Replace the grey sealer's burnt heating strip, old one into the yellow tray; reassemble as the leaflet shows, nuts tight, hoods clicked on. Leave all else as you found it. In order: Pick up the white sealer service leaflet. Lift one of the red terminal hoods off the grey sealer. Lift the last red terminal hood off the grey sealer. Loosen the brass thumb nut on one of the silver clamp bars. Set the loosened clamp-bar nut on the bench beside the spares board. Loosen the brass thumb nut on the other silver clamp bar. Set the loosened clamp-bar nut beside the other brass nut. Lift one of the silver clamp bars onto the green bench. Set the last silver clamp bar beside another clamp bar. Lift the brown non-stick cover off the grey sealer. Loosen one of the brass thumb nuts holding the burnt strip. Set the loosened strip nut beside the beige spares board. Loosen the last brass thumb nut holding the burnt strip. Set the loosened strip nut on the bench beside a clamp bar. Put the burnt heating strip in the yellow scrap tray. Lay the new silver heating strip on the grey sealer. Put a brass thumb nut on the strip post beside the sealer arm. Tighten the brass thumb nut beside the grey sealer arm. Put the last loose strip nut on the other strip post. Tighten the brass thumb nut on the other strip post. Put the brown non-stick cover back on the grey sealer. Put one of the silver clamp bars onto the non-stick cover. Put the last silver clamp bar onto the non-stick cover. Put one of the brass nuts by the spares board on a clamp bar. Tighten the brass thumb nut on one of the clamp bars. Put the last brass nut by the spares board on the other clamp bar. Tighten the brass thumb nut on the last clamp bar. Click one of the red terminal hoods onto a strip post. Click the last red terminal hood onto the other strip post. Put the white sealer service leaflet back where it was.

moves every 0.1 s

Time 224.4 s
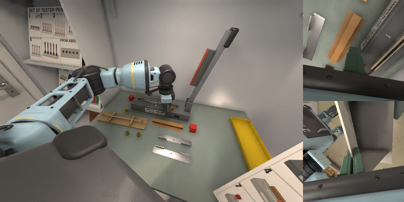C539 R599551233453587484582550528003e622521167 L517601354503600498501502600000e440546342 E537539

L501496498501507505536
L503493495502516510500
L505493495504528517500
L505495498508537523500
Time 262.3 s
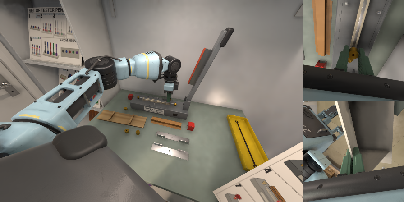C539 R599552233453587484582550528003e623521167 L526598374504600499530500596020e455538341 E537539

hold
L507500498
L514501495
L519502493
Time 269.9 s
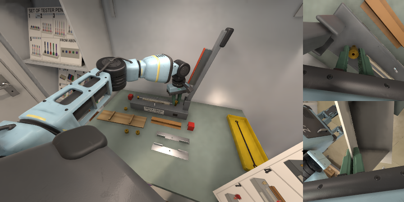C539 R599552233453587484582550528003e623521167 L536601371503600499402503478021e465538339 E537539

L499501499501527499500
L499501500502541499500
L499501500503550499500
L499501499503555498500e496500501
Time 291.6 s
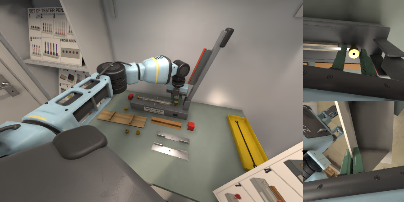C539 R599552233453587484582550528003e623521167 L536602371504600499594496467029e464542339 E537539

L499501500497447501500e501499500
L500500500497445501500
L500499500497445500500
L500500499497446500500e500498501
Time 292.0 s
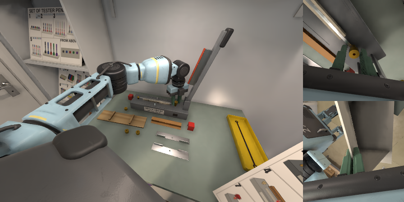C539 R599552233453587484582550528003e623521167 L536602371504600499589497546029e464542339 E537539

L500500500497445501500
L500500500497446501500
L500499500497445501500e499496499
L499500500497445501500
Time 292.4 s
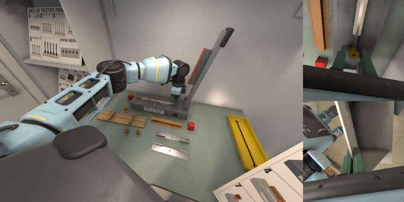C539 R599552233453587484582550528003e623521167 L536601371504600499527500596029e464540339 E537539

L500499500497445500500
L500501500497445500500e500497500
L500500500497446501500
L501499500497446501500
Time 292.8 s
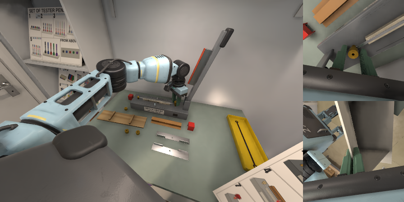C539 R599552233453587484582550528003e623521167 L536602371504600499448503585029e464539339 E537539

L500501500497445501500e500496499
L499500500497445500500
L500499500497445500500
L500499500497447500500
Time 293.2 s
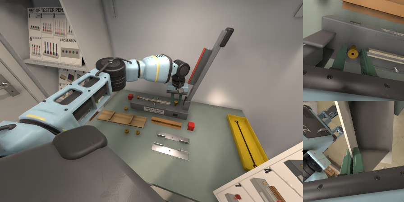C539 R599552233453587484582550528003e623521167 L536601371504600499402504520029e464538339 E537539

L500500500498455501500e501496499
L500500500498465500500
L500500500499480500500
hold
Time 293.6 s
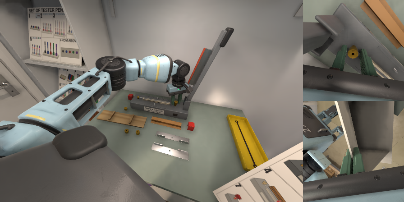C539 R599552233453587484582550528003e623521167 L536601371504600499403503477029e465537339 E537539

hold
L500500500500501500470
hold
hold
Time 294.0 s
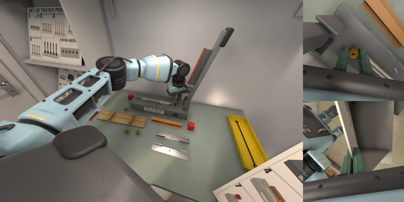C539 R599552233453587484582550528003e622521167 L536601371504600499403503478021e465537339 E537539

hold
L499500500500502500500
L499500500501513499500
L499500500501527499500
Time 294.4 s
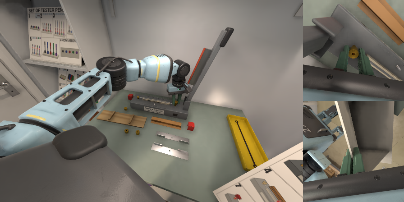C539 R599552233453587484582550528003e622521167 L536601371503600499400503491021e465537339 E537539

L499500500502541499500
L499500500503550499500e497500500
L499500500503555498500
L499500499503556498500
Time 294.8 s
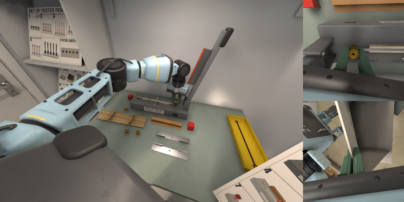C539 R599552233453587484582550528003e622521167 L536601371503600499420503560021e465538339 E537539

L499500499503555498500e497502502
L499500499502556499500
L499500500502555499500
L499500500502555499500e499502500
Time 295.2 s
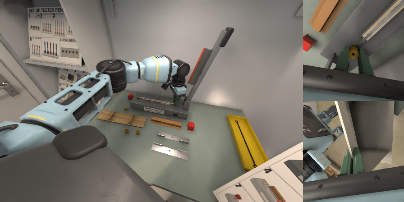C539 R599552233453587484582550528003e622521167 L536601371504600499491502600020e464540339 E537539

L499500500503555499500
L499500500503555500500
L499500500503555500500e501502500
L499500499504554499500
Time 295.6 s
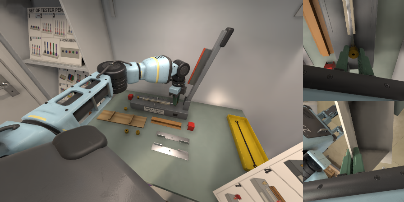C539 R599552233453587484582550528003e622520167 L536601371504600497567499574020e465541339 E537539

L499500499504554499500e497498500
L499500499504554499500
L499500499504555499500
L499500499504556499500
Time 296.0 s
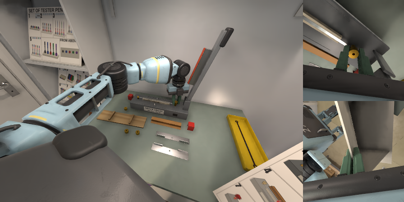C539 R599552233453587484582550528003e622521167 L536601371503600498600498502020e465541339 E537539

L499500500503554498500e497500501
L499500500503553498500
L499500500503546498500
L499500500502535498500
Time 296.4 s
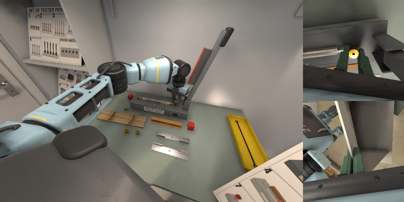C539 R599551233453587484582550528003e622520167 L536601371502600500576498435019e465542339 E537539

L499500500500519499500
L499500500500507499500
hold
hold
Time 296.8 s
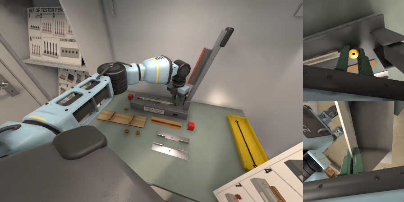C539 R599551233453587484582550528003e622520167 L536601371503600500568498426019e464542339 E537539

L499500500499499499510
hold
hold
hold
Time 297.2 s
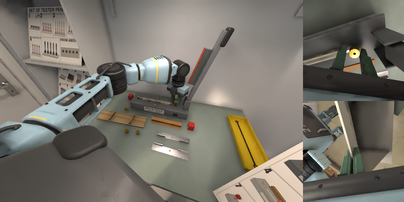C539 R599551233453587484582550528003e623521167 L536601371503600499568497427029e464542339 E537539

L500500499500498500500
L500500499499486500500e500496500
L500500500498472500500
L500499500498460500500
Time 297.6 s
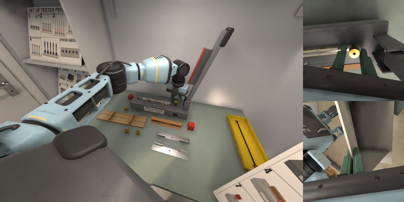C539 R599551233453587484582550528003e623521167 L536601371504600499586496449029e464541339 E537539

L500500500498451501500
L500500500497446501500e501497499
L501500500497445500500
L500499500497445500500
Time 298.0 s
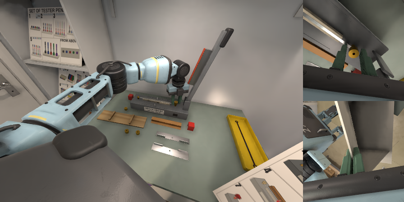C539 R599552233453587484582550528003e623521167 L536602371504600499596496527029e464541339 E537539

L499501500497446501500e500498500
L500500500497445501500
L501499500497445501500
L500499500497445500500e500497500
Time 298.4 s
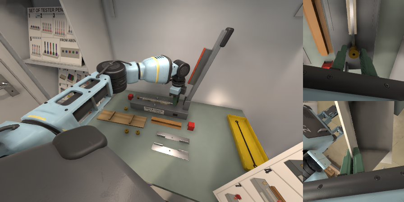C539 R599552233453587484582550528003e623521167 L536601371504600499546499589029e464541339 E537539

L500500500497446500500
L499500500497446500500
L499501500497445501500e501498500
L500499501497445501500
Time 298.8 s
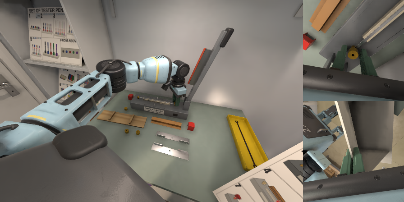C539 R599552233453587484582550528003e623521167 L536602371504600499466502594029e464540339 E537539

L501499500497446500500
L500501499497446500500e500496500
L499500500497446500500
L500499500497445501500
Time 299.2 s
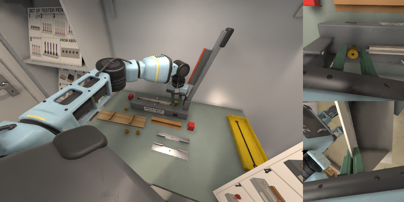C539 R599552233453587484582550528003e623521167 L536601371504600499408504539029e464538339 E537539

L500500500497447501500e501497499
L500500500497455500500
L500499500498466500500
L500500500499480500500
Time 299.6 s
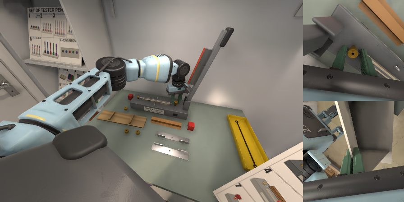C539 R599551233453587484582550528003e623521167 L536601371504600499402503480029e465537339 E537539

hold
hold
L500500500500501500470
hold
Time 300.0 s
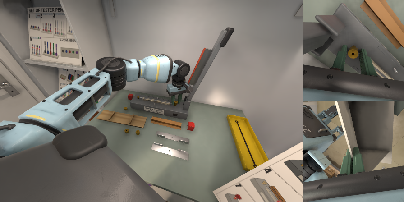C539 R599552233453587484582550528003e623521167 L536601371504600499403504477022e465538339 E537539

L499500500500500500500
L499500500
L499500500500503500500
L499500500501518499500
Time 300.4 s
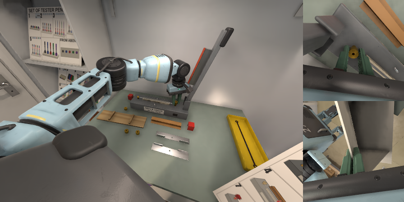C539 R599552233453587484582550528003e622521167 L536601371503600499402503482021e465538339 E537539

L499500500502536499500e497499500
L499500500503547499500
L499500500503553498500
L499500500503555498500
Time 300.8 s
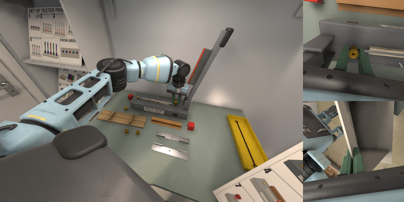C539 R599552233453587484582550528003e623521167 L536601371503600499414503551021e465539339 E537539

L499500500503556498500e496500501
L499500500502556499500
L499500500502555499500
L499500500503555499500
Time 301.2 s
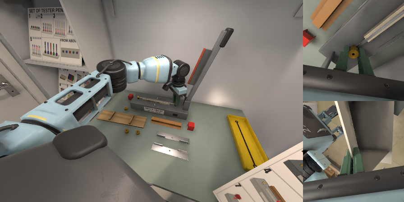C539 R599552233453587484582550528003e623521167 L536602371504600499479502598021e464540339 E537539

L499500500503555499500e500501501
L499500500503555500500
L499500500503555500500
L499500499503555500500e501501500
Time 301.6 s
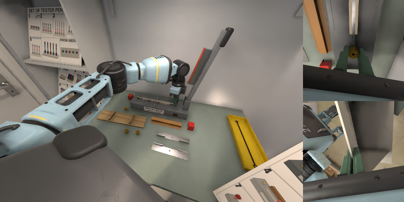C539 R599552233453587484582550528003e622521167 L536601371504600498558500581020e464541339 E537539

L499500499504554499500
L499500499504551499500
L499500499503543499500e500499501
L499500498502526499500
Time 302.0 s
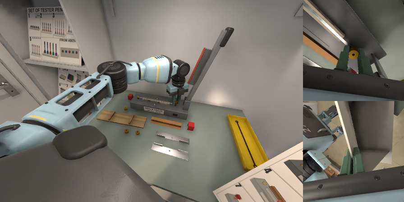C539 R599552233453587484582550528003e622521167 L536601371503600498596498526019e465541339 E537539

L499500498501510499500
hold
hold
L499500498500500499510
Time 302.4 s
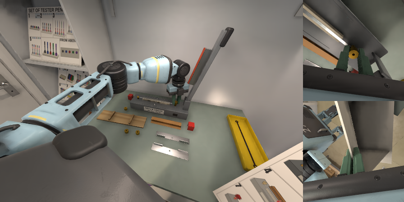C539 R599552233453587484582550528003e622521167 L536601371503600498597497523021e465541339 E537539

hold
hold
hold
L501500501500497500500
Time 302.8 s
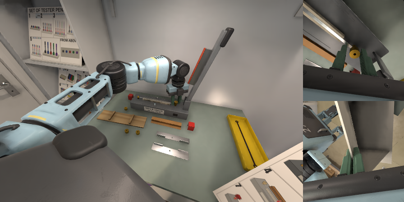C539 R599552233453587484582550528003e623521167 L536602371504600498597497523029e464541339 E537539

L501500500500483500500
L500500500499466501500
L499500500497454501500
L500500500497449500500e500497500
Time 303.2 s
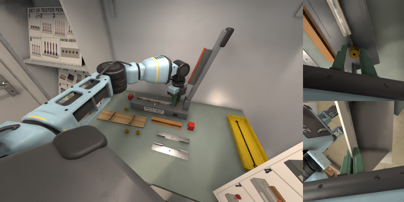C539 R599552233453587484582550528003e623521167 L536601371504600499572498570029e464541339 E537539

L500500500497451500500
L499498500498458500500
L493494502499475500500
L487489504499491500500
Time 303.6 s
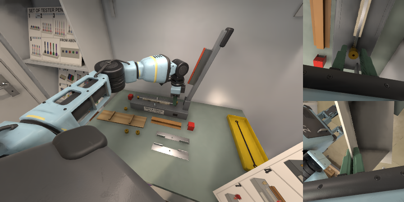C539 R599552233453587484582550528003e623521167 L534600371504600499529500596029e463540339 E537539

L480486505499497500500
L474487505500497501500e475489503
L465490505500492501500
L458493504500486500500
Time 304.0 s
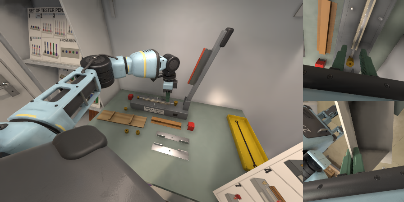C539 R599552233453587484582550528003e622521167 L521595373503600499520500598029e452536341 E537539

L454497503500483500500
L454500503500483501503
L454503503499483501500
L454504502499482501500e460500495
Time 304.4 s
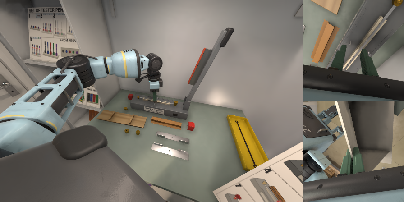C539 R599552233453587484582550528003e623521167 L501595374503600500493500600032e432537341 E537539

L454505502499482501500e462498493
L455506502499483501500
L454508502499482501500
L454509502500482501500
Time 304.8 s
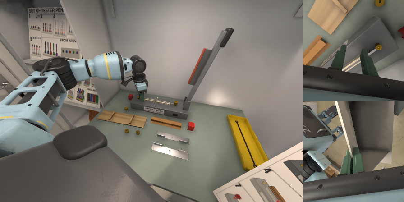C539 R599552233453587484582550528003e623521167 L481598375502600500467500594032e416538337 E537539

L455510502500482501500
L456512502499482501500
L458514502499483501500
L460516502499484501500
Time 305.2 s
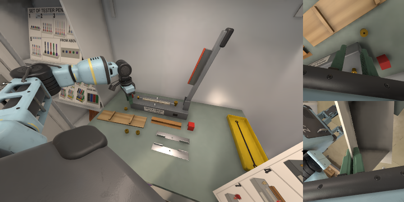C539 R599552233453587484582550528003e623521167 L463604376500600500443500582032e402541331 E537539

L470516502499487500500
L482515501500491500500
L492509501
hold
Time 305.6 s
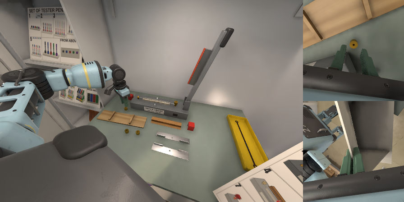C539 R599552233453587484582550528003e623521167 L456608376500600500435500576032e396543328 E537539

hold
hold
L500509500
L500518500
L500522501
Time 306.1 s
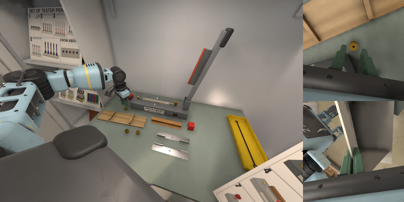C539 R599552233453587484582550528003e623521167 L456612376500600500435500576032e397544328 E537539

L500520501
L500517500e503500502
L500512500
L500506500
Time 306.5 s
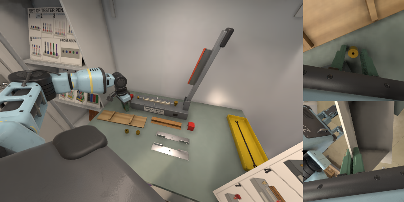C539 R599552233453587484582550528003e623521167 L456620376500600500435500576032e398545329 E537539

hold
hold
L500500500500500500467
hold
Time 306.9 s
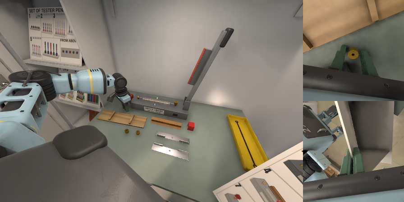C539 R599552233453587484582550528003e623521167 L456620376500600500435500576030e398545329 E537539

hold
hold
hold
hold
L501491498500497500500
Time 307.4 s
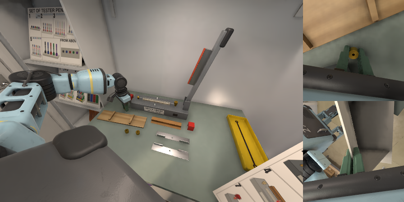C539 R599552233453587484582550528003e623521167 L456620376500600500434500576019e398545329 E537539

L501481495499491500500
L504476492499477500500
L506477491499462500500
L509478494499453500500
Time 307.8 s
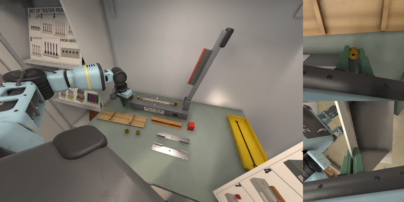C539 R599552233453587484582550528003e623521167 L458610373500600500409500542019e397544328 E537539

L512478497499449499500e506493504
L515479501499447499500e511491507
L516480505499446500500
L517482509499447500500
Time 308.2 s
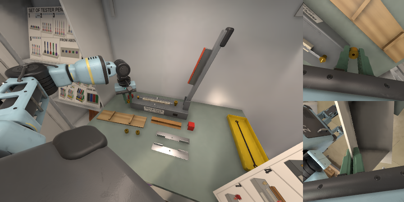C539 R599551233453587484582550528003e623521167 L464601374500600500406500465019e400540330 E537539

L517484512499447499500
L516487514499447499500e520492510
L516488516500447500500e522491510
L516489518500447500500e522492509
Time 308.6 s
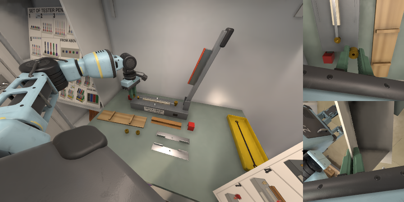C539 R599552233453587484582550528003e623521167 L471595381500600500460500408019e409537334 E537539

L515491519500449499500
L513493519500460499500
L510496516500474500500
L506498510500487500500
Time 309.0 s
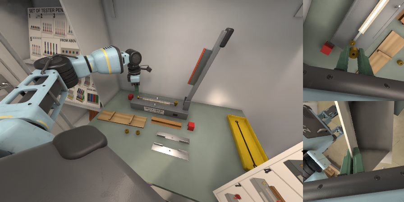C539 R599552233453587484582550528003e623521167 L477593388500600500511500401019e418536337 E537539

hold
L500500500
L500500500500500500500
L500500500
L500501500
